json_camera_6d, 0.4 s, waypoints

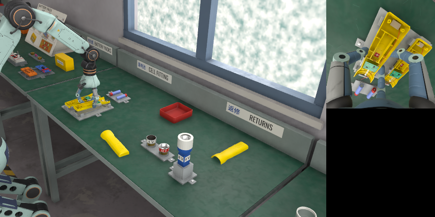R -363 -30 1710, -8 91 41, -67 -36 65, 51, tips 0 -38 147, 26 18 145, -25 18 145. Base. Camera 866, 4 -87 -49
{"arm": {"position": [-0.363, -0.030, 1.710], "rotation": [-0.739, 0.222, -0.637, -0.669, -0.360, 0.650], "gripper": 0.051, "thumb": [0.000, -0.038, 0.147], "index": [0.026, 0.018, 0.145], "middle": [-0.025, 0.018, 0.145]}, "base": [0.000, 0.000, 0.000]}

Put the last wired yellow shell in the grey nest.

{"arm": {"position": [-0.361, -0.020, 1.717], "rotation": [-0.741, 0.240, -0.627, -0.668, -0.359, 0.652], "gripper": 0.036, "thumb": [0.000, -0.027, 0.144], "index": [0.021, 0.011, 0.143], "middle": [-0.020, 0.011, 0.143]}, "base": [0.000, 0.000, 0.000]}
